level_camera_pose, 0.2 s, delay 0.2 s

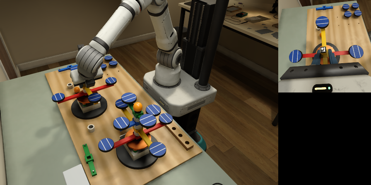R -223 519 703, -30 81 51, 86 0 50, 25. Camera 1508, 0 63 78, 100 0 0
R444630426470581551586500550025

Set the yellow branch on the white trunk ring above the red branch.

R444630426470581551587500550040
